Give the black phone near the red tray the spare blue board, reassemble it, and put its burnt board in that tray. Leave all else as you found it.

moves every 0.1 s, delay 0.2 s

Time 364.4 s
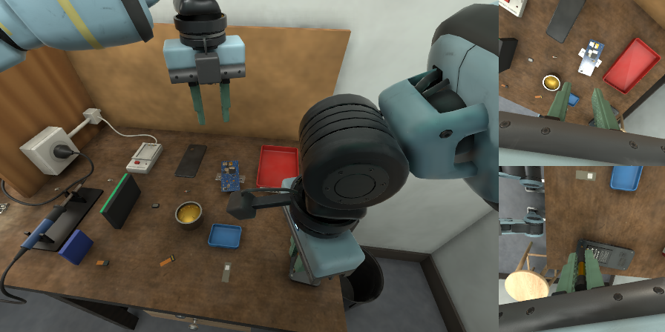C546 R520583283500600500478500598011e588496270 L485556337500600500598500522032e419517300 E508545

R500507500500479500500e506517508
R501504500500459500500e511528511
R501504501500450500500e510527510
R501504500500449500500e506518506
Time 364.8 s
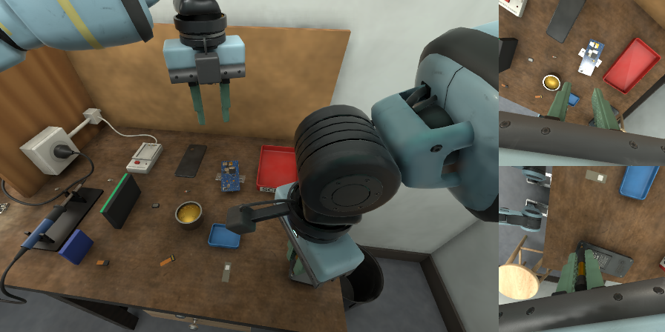C546 R520585283500600501449500586011e591504274 L485556337500600500598500522032e419517300 E508545

R500504500500449500500e504514505
R500504500500449500500e502514505
R500504500500449500500e503512504
R500504499500449500500e503513504
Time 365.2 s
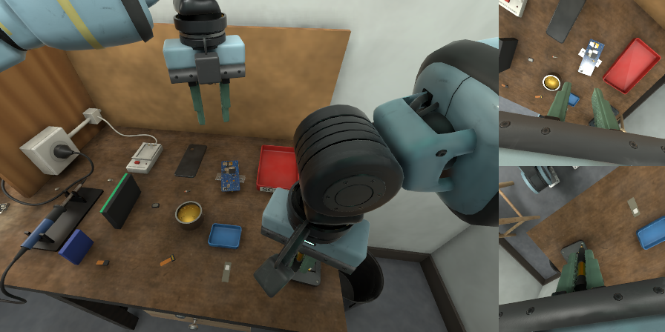C546 R520585283500600501404500526011e593510276 L485556337500600500598500522032e419517300 E508545

R500504499499449500500e503513504
R500504499499448500500e504511503
R500504499499448500500e503511503
R500504499500448500500e502511503
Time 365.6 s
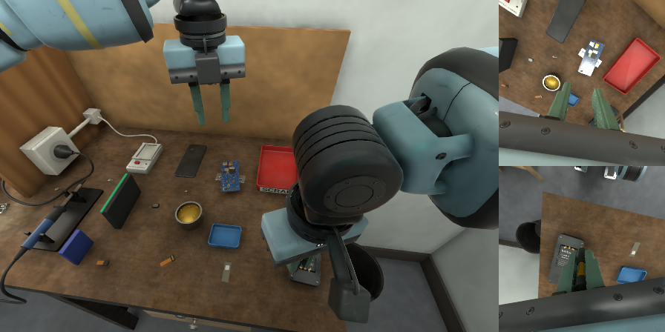C546 R520584283500600501413500452011e595514277 L485557337500600500598500522032e419517300 E508545

R501504499499449500500e502512503
R501504499499449500500e504510502
R501504499499449500500e502509502
R501503499500452500500
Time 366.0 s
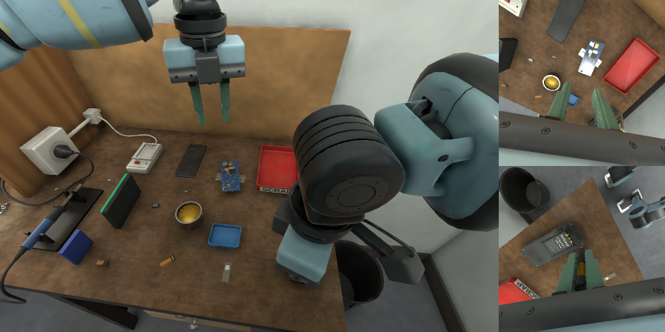C546 R520584283500600501472500404011e596518278 L485556337500600500598500522032e419517300 E508545

R500498499500470500500
R500492499499489500500
R500492500
hold
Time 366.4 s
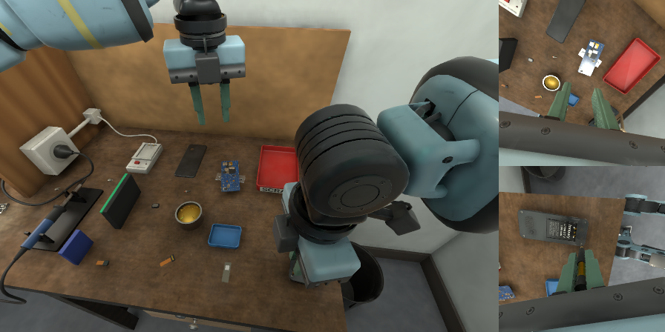C546 R520583283500600500517500401011e596520278 L485557337500600500598500522032e419517300 E508545

hold
hold
R500487500500492500500
R500474500500484500500
R500469500500481500500
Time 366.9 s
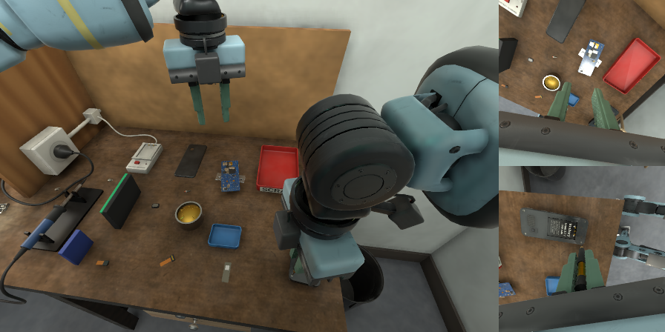C546 R520580283500600500522500402011e597519277 L485557337500600500598500522032e419517300 E508545

R500472500500479500500e499488496
R500483500500471500500e499496499
R500495500500462500500e500505502
R500501500500458500500
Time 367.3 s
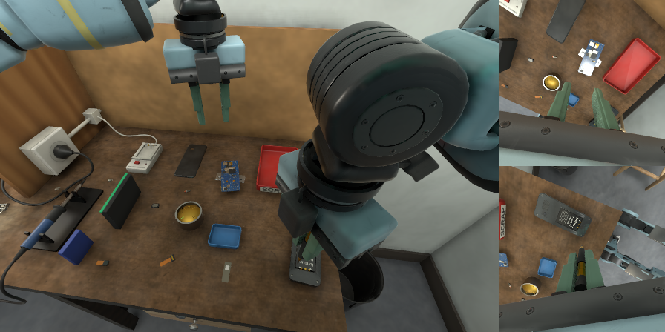C546 R520569283500600500555500416011e597515276 L485556337500600500598500522032e419517300 E508545

R499501500501457500500
R499500500501457501500
R500500500500457500500e501507502
R501500500500457500500
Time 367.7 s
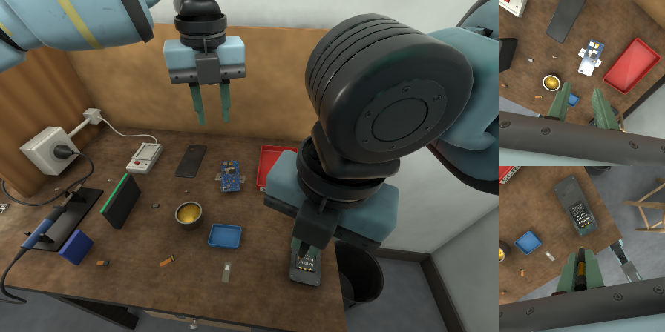C546 R520569283500600500594500467011e597520278 L485557337500600500598500522032e419517300 E508545

R500500501501460500500
R500500507506475501500
R501501514510492502500
R502501519514499503500
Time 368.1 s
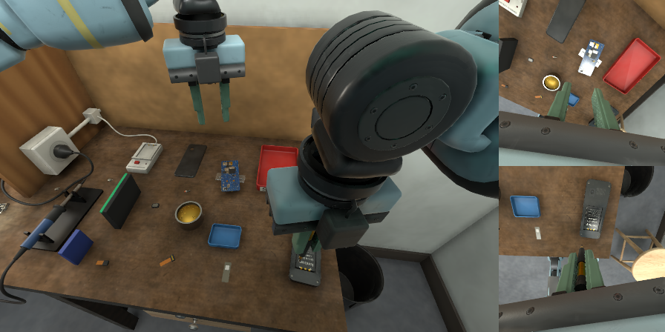C546 R520569284499600503598500520011e597523278 L485556337500600500598500522032e419517300 E508545

R501500522517500504500
R501499523518500504500e509496494
R501500523518500504500
R502500523518501504500
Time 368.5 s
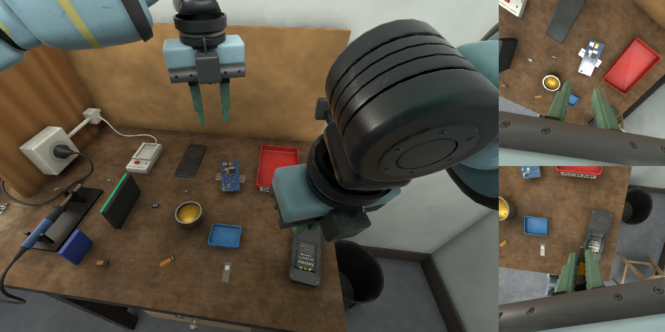C546 R521569294494596527598500522011e600523276 L485557337500600500598500522032e419517300 E508545

R502499524518501504500 L501501500
R502499523518500504500 L509500499
R501499523518500504500 L518500498
R502499522518500503500 L530500496
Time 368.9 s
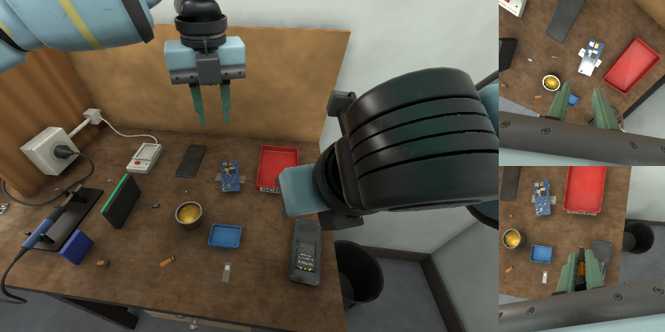C546 R522569304489585552598500521011e605525275 L487557337500600500598500522032e420518300 E508545

R502498521517500503500 L538501495
R502498519517500504500 L543502494e536496501
R501497516518500504500 L544504494
R501497514518500504500 L543504494
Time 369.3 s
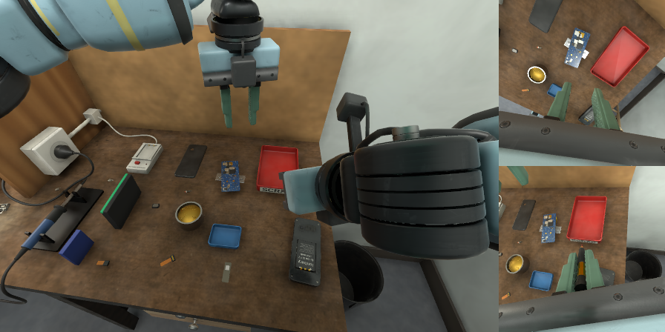C546 R522568313485567572598500521011e607529274 L502557335500600499598500522032e434517302 E508545

R501497513518500504500 L540505495
R500497513518500504500 L532505496
R500496513518500504500 L522504497
R501496513518500504500 L511502498
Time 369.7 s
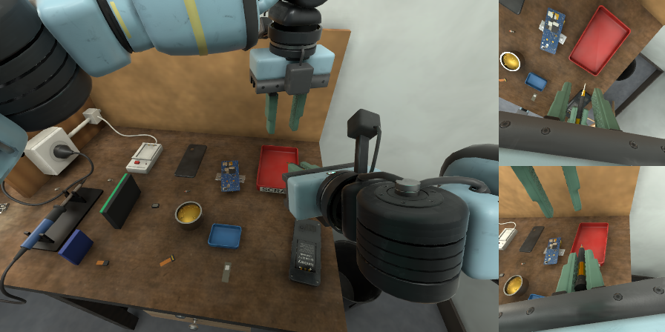C546 R522567319481544588598500521011e609535273 L519559332499600499598501522032e450517301 E508545

R501497513518500504500e502515499
R501497512518500504500
R501496511518500503500
R501497509516500503500
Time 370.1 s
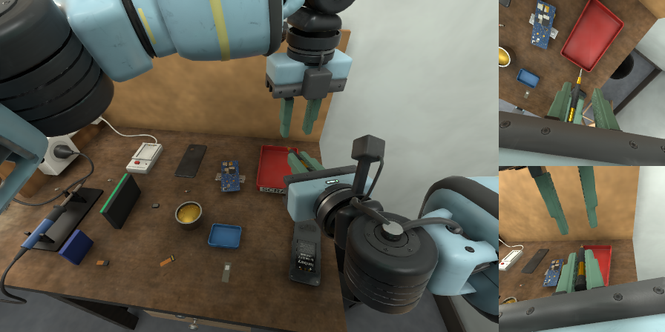C546 R523565325479518596598501521011e610543273 L522560332500600500598500522032e453518300 E508545

R500497507513500503500 L500501500
R500498504507500501500 L500507500
L500514501
L500517500
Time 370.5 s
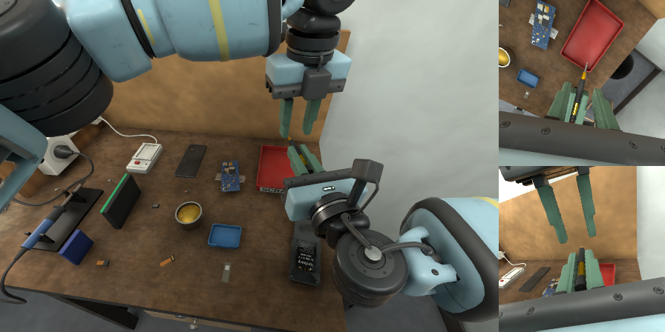C546 R523564328479499598598500521011e609548273 L522561332500600500598500522032e452519301 E508545

L500516500e498505502
L500510500
hold
hold
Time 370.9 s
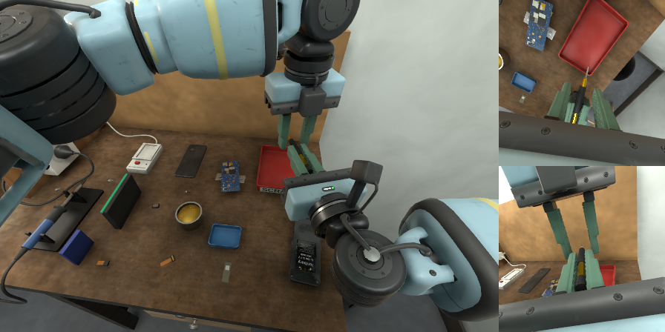C546 R523564328479499598598500521011e609548273 L522568332500600500598500522032e451521302 E508545

L500499500500500500468
hold
L500500500
hold
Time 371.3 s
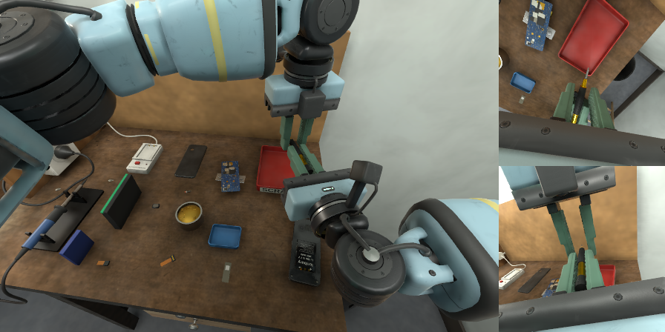C546 R523564328479499598598500521011e609548273 L522568332500600500598500522010e451521302 E508545

hold
hold
R500500500501500500520
hold
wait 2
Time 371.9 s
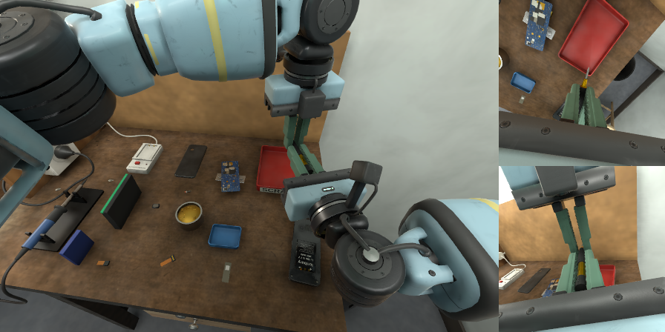C546 R523564328479499598598500521023e609549273 L522568332500600500598500522009e451521302 E508545

hold
hold
L500491500
L500483500
L500480500
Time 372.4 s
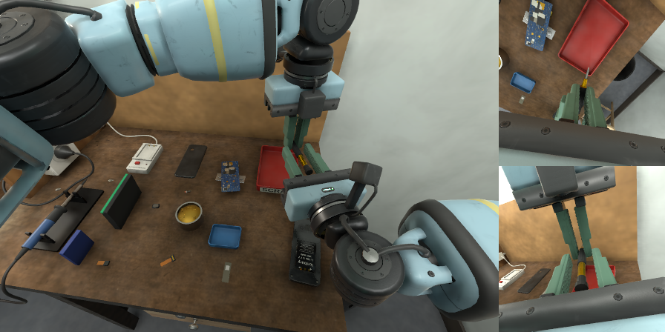C546 R523564328479499598598500521031e609549273 L522567332500600500598500522009e452521302 E508545

R502500500 L500481498500501500500
R510500501 L497488493500505500500
R521500502 L494497486500509500500
R533500503 L491501479500513500500e481498502
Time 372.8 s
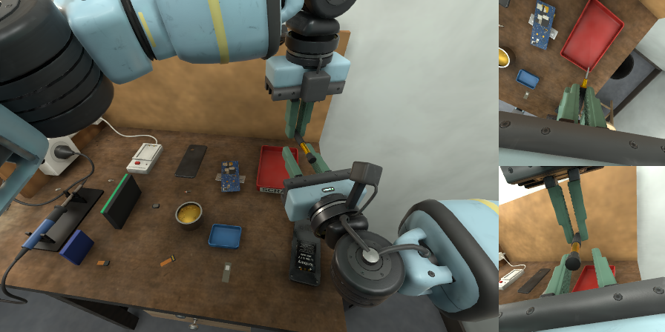C546 R524564328479499598598500521031e611548272 L522559331500600500598500520009e451517301 E508545

R542500503 L489503475500517500500e478498502
R545499502 L488506473500518500500
R544499503 L488510472499518500500
R536501503e524494468 L487519471499518501500
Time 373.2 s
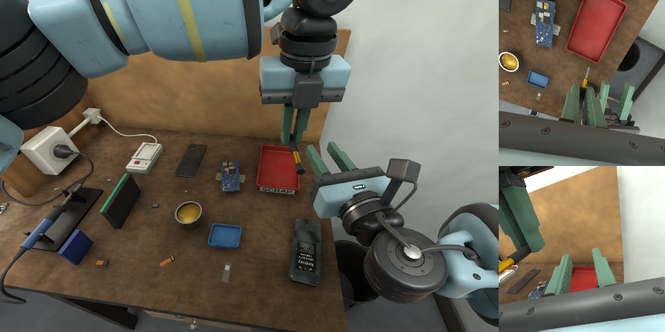C546 R539564329479499598598500521031e625546258 L518559322500600501600500498009e442517302 E508545

R526501502e516494477 L488525471499518501500
R514500501 L488531473499518500500
R504500500499500500500 L489535477500517500500
L492539483500511500500e491517503
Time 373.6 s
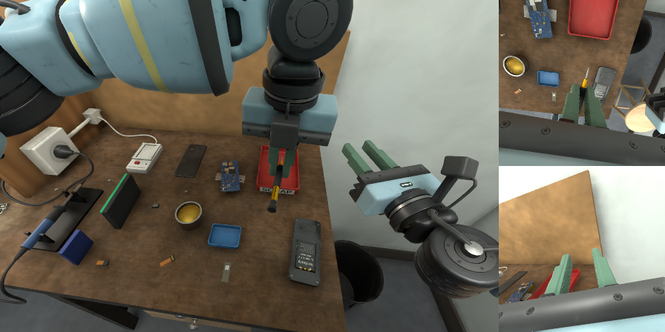C546 R553564330479499598598500521031e633544247 L512568309500600500596500471009e435523303 E508545

L495541489499505500500
L498542495
L500541499
L500535500
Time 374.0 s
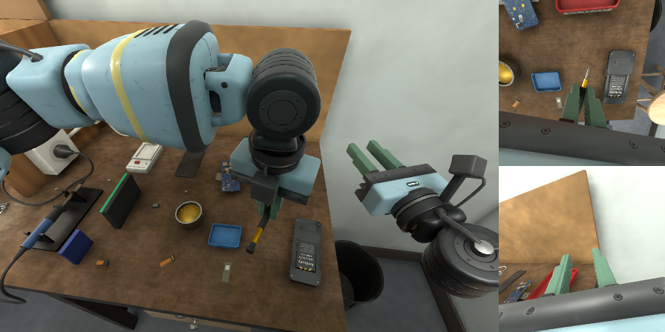C546 R554564330479499598598500521031e633544247 L509586302500600500590500457009e432532305 E508545

L500528500
L500520500
L500513500
L500506500
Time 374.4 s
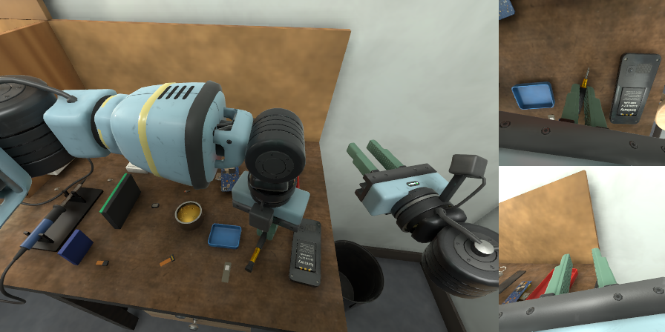C546 R554564330479499598598500521031e633544247 L509600302500600499590500457009e432539305 E508545

hold
hold
L500501500500500500517
hold
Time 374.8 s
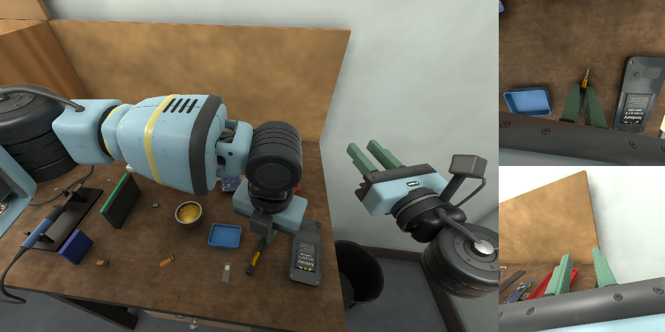C546 R554564330479499598598500521031e633544247 L509602302500600500590500457009e432540305 E508545

hold
hold
R505500501 L499495500
R512500501 L499485500e499488500
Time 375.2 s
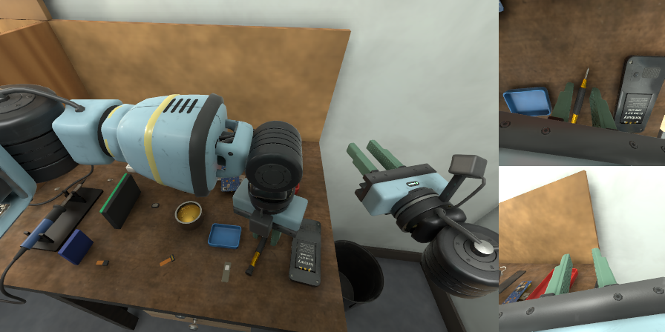C546 R554564330479499598598500521031e633544247 L509602302500600500590500457026e432540305 E508545

R520500501 L500470500e500480499
R528500501 L501458500e500476498
R529500502 L501455500
R524501502 L502460499
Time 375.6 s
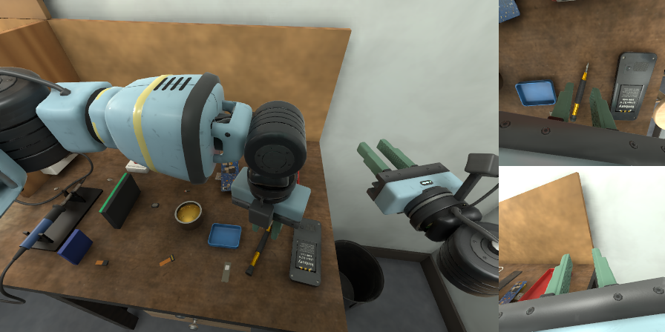C546 R562564331479499598598500521031e637543240 L509590302500600500590500457026e432533305 E508545

R515500501 L505470498500499500517
L509483496500497500500
R501500500 L513493495500495500530
L517497494500494500500
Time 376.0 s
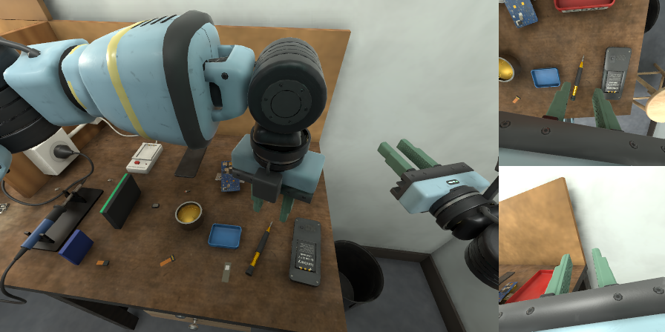C546 R569564331479499598598500521031e640543233 L512577301500600500591500459043e434526304 E508545

L519499494500494500517
L521500493500493500500
L524506492500492500500
L526514491500491500500e527501497
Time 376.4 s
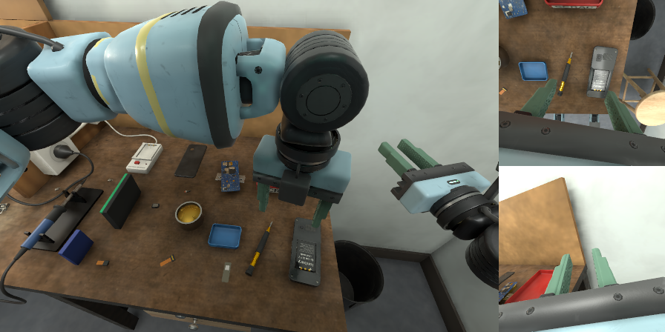C546 R569564331479499598598500521031e640543233 L520576298500600500595500468074e442525304 E508545

L521521493500493500500
L509523497
L501518499
L499508500
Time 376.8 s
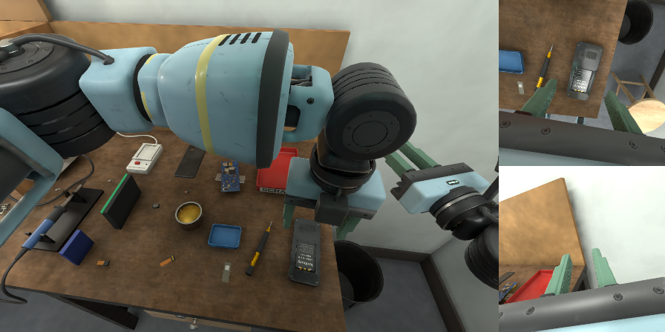C546 R569564331479499598598500521031e640544234 L528585296500600500597500477074e451528303 E508545

hold
hold
L499505495
L497510489
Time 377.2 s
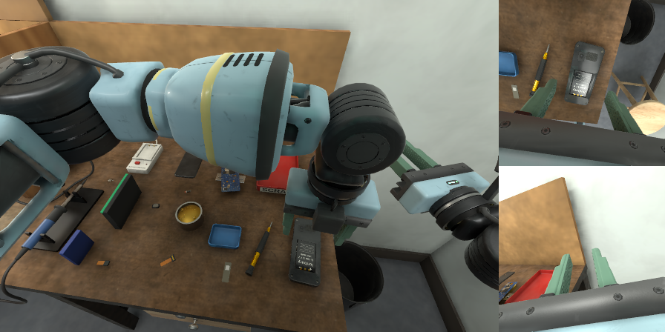C546 R569564331479499598598500521031e640543234 L528587295500600500597500477074e451529303 E508545

L496516483500501500500
L496520481
L497521486
L499519494
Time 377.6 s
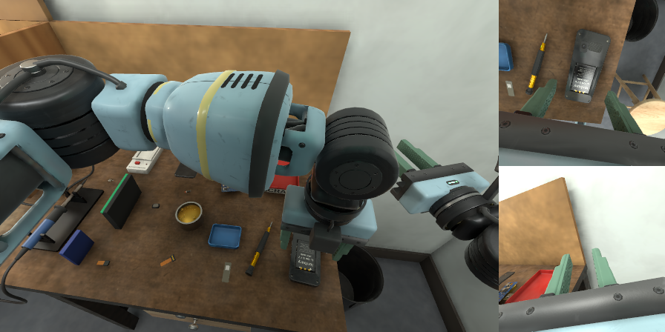C546 R569564331479499598598500521031e640543234 L526594289500600500597500476074e450533304 E508545

L500515499
L500511500
hold
hold
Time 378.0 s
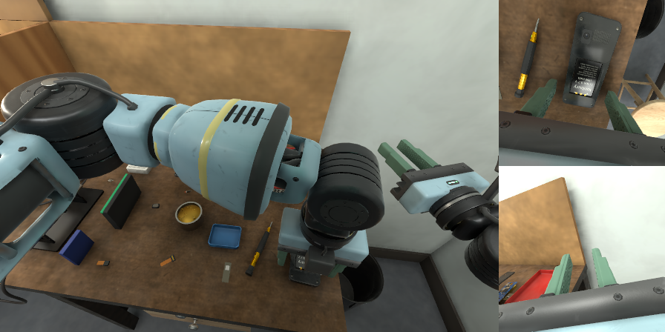C546 R569564331479499598598500521031e640543233 L526600287500600500597500476074e451537304 E508545

L500500500500500500460
L500500500500500500460
L500500500500500500460
L500500500500500500460
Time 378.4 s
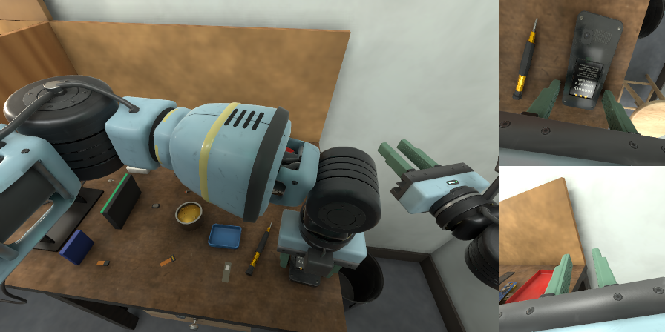C546 R569564331479499598598500521031e640543234 L526601287500600500597500476053e451537304 E508545

L500500500500500500490
L500500500500500500490
L500500500500500500490
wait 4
L500488500e499491500
L500475500e499482499
L500461500
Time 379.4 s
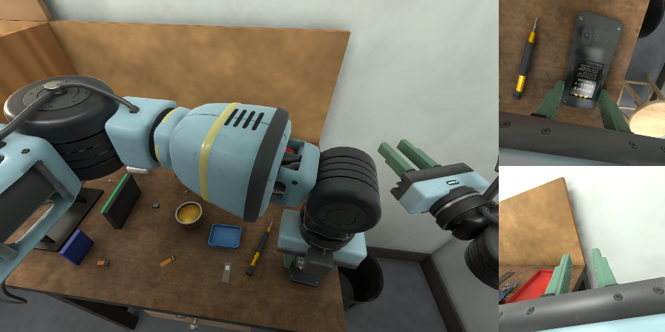C546 R569564331479499598598500521031e640543233 L526598287500600500597500476052e451535304 E508545

L500451500
L500448501
R498500500500500500506 L500448504
R488500500 L499452512500495500500e499474494
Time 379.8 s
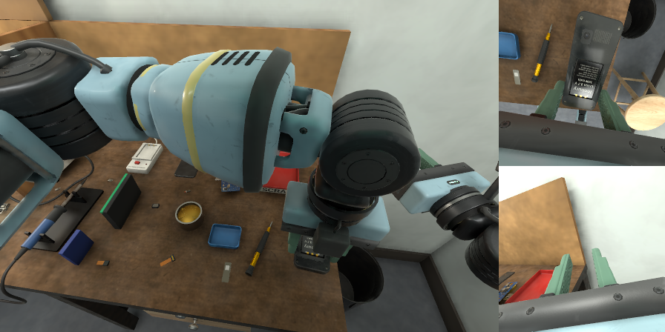C546 R569564331479499598598500521031e640543233 L526579287500600500597500476052e450525303 E508545

R475500499500500500511 L499458523500490500500e497476494
R462500498 L499466534500486500500
R454500497500500500511e478503542 L499475542500483500500
R449500496e472503547 L499484544500482500500
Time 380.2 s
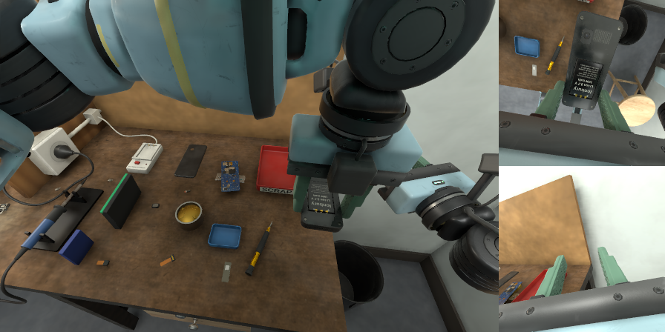C546 R559564331479499598598500521049e636544242 L526560297500600499599500490052e449515300 E508545

R449500497500500500510e466504547 L498491541501482500500
R449500497e462506545 L499496535501485500500
R451499496500500500506e461507540 L499499527501489500500
R460500497e465506531 L500501515501494500500
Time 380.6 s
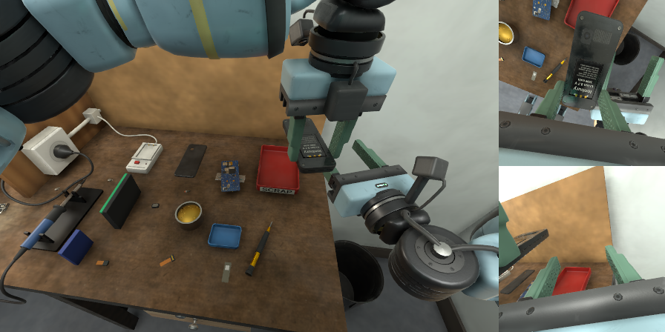C546 R537564329479499598598500521070e622546263 L525555315500600499599500516052e450514300 E508545

R470500498e473504522
R484500498
L500500499500500500500
hold
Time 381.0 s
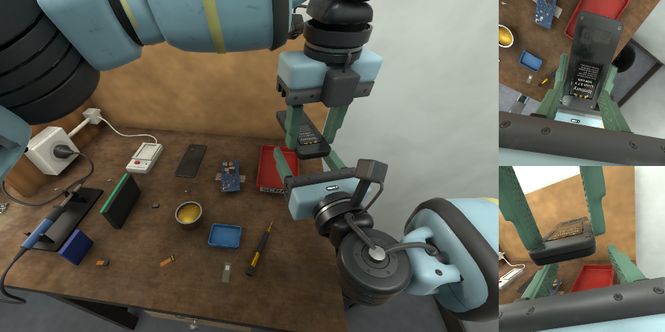C546 R523564328479500598598500521076e610548273 L525555319500600500598500521052e451514299 E508545

R500500500 L500500500
hold
L500501500
L500506501
L500510501
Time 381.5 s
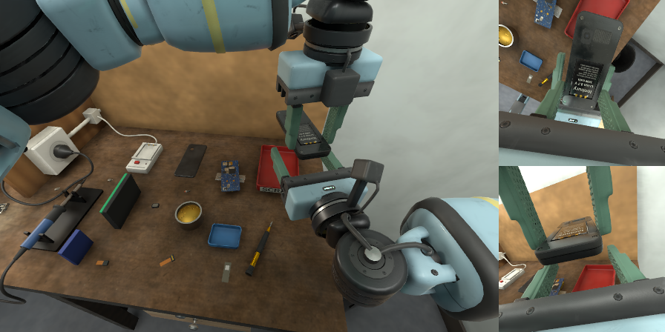C546 R523564328479499598598500521076e610548273 L525555319500600500598500521052e451514300 E508545

L500512501
L500511501
L500510501
L500509500
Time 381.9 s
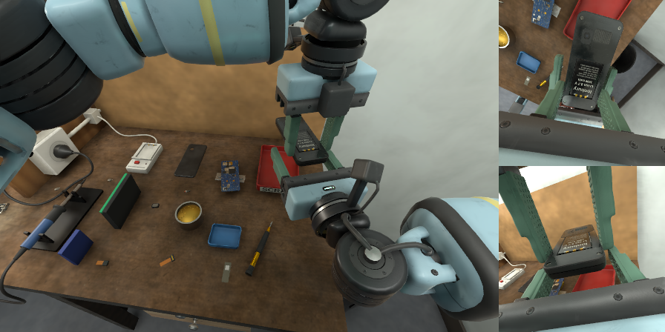C546 R523564328479499598598500521076e610548273 L525560319500600500598500521052e451517300 E508545

L500505500
hold
hold
R500500500500500500460
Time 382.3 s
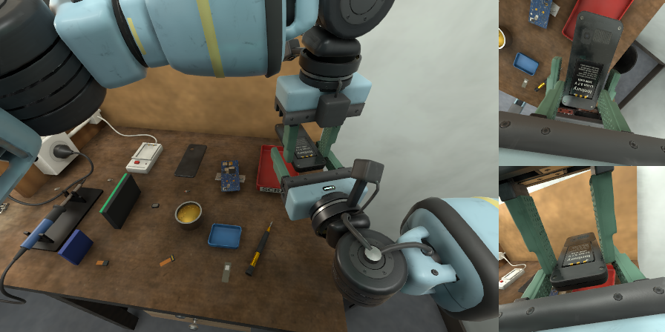C546 R523564328479499598598500521076e610548273 L525562319500600500598500521052e450518301 E508545

R500500500500500500460
R500500500500500500460
R500500500500500500460
R500500500500500500490
R500500500500500500490
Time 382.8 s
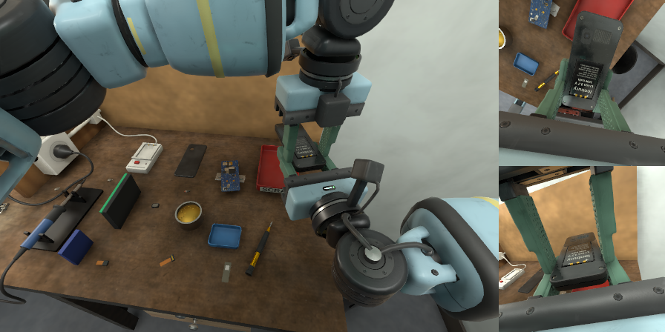C546 R523564328479499598598500521052e610548273 L525562319500600500598500521052e450518301 E508545

R500500500500500500490
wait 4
L500498500
L500495500
L500493500
L500493500
L500495500
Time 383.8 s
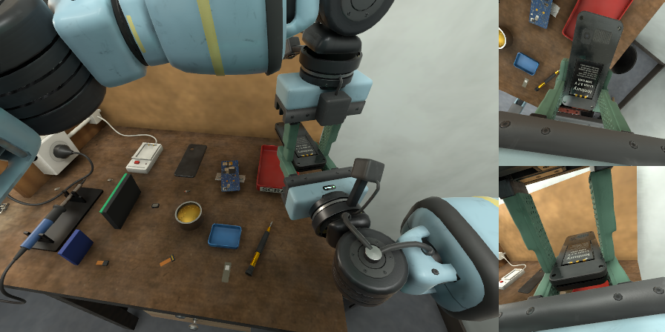C546 R523564328479500598598500521052e610548273 L525561319500600500598500521052e450517301 E508545

L500495500
hold
hold
hold
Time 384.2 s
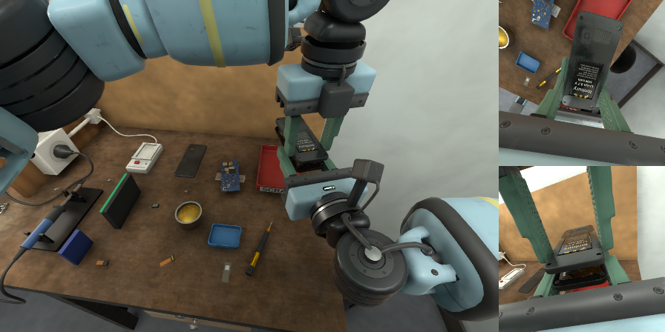C546 R523564328479500598598500521052e610548273 L525559319500600500598500521052e451516300 E508545

L500496500
L500491500
L500489500
R502500500 L500491500
R510500501 L500494500
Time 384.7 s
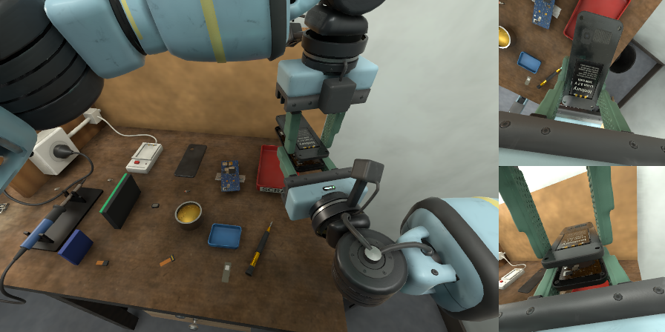C546 R523564328479500598598500521052e610548273 L525556319500600500598500521052e451515300 E508545

R519500502
R530500502
R538500502e533493470 L500500498
R543500503e534492465 L500500489500504500500
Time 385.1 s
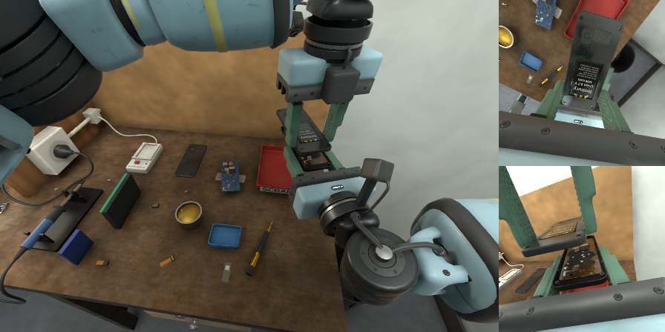C546 R529564329479499598598500521052e617547267 L525554319500600500598500521052e451514300 E508545

R544500503e532494462 L500501478500509500500e495496500
R544500502e529495461 L501505469500514500500e493498501
R541499502e524496462 L501511463500517500500e495501501
R534500502e517499469 L501521461500516501500
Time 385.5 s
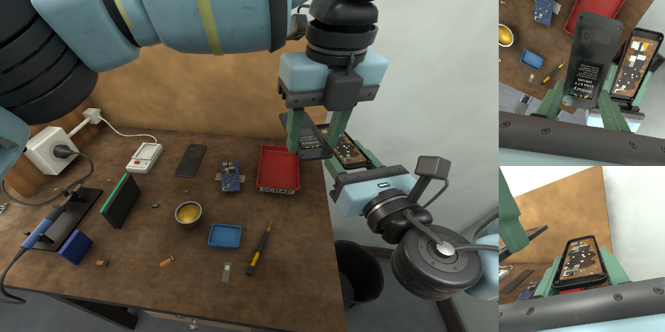C546 R548564330479499598598500521052e631544250 L525555313500600500599500512052e449514300 E508545

R525500502e511498478 L501530462500515501500
R513500501 L501538466499514500500
L501542471499512500500
L500544479499508500500
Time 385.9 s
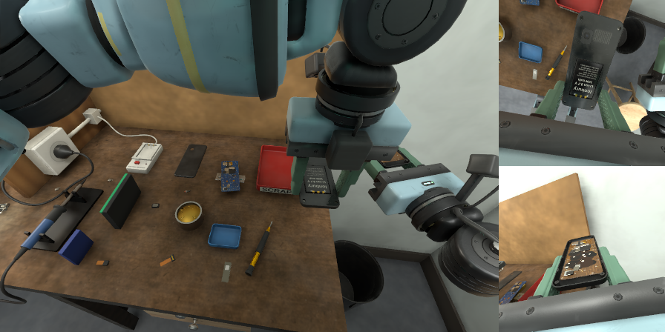C546 R561564331479499598598500521052e637543240 L526566296500600501599501487052e449519301 E508545

L500544487500505500500
L500544494
L501543498
L500538500e500517502
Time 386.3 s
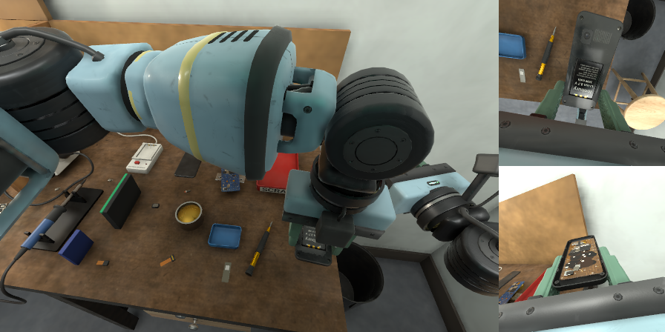C546 R561564331479499598598500521052e637543240 L526585287499600500597501476052e450529303 E508545

L500530501
L500520501
L500513500
L500506500
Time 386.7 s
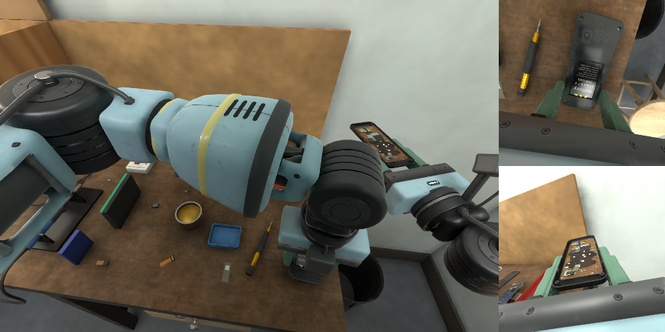C546 R561564331479499598598500521052e637543240 L526601287499600500597501476052e451536304 E508545

hold
hold
hold
L500504500500500500517
hold
